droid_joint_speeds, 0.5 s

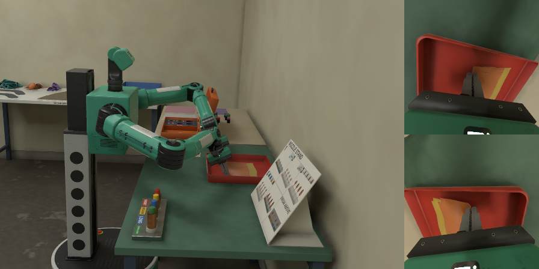R joints 79 45 -85 112 -121 81 -27, 618 -190 27, 42 0 -91, -91 -10 -41, 3. L joints 99 21 -108 103 -112 70 4, 621 26 29, 42 0 -91, 90 9 42, 2. Torso joints 515. Base. Camera 433 -2031 713, 3 97 -26, 100 -2 5

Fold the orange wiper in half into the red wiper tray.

[0.00, 0.00, 0.00, 0.01, -0.01, 0.00, 0.01, 0.78, 0.00, 0.00, 0.00, 0.00, 0.01, 0.00, -0.01, 0.78, 0.000, 0.000, 0.000, 0.000]
